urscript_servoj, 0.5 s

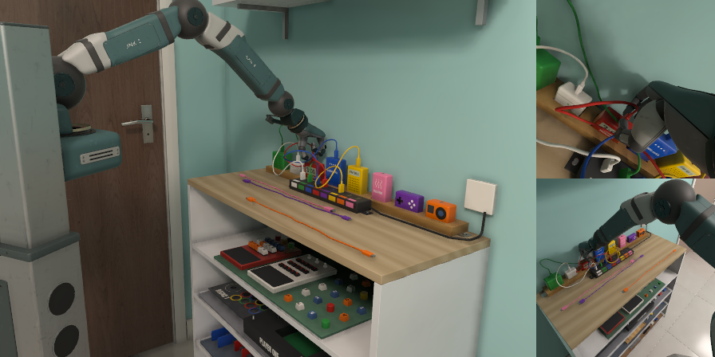R joints 31 58 76 1 4, 696 -368 82, 15 -4 -99, 81 -56 15, 2, tips 17 34 107, 18 57 109, 7 45 64. Torso joints 712. Base. Camera -671 -816 376, 89 39 -24, 41 -91 1
servoj([0.5480, 1.0057, 1.3211, 0.0157, 0.0691])
rq_move(251)
set_thumb([0.017, 0.034, 0.107])
set_index([0.018, 0.057, 0.109])
set_middle([0.007, 0.045, 0.064])
set_torso([0.712])
set_base([0.000, 0.000, 0.0000])

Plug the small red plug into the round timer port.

servoj([0.5483, 1.0055, 1.3207, 0.0167, 0.0687])
rq_move(255)
set_thumb([0.022, 0.062, 0.087])
set_index([0.024, 0.031, 0.088])
set_middle([0.007, 0.044, 0.063])
set_base([0.000, 0.000, -0.0001])
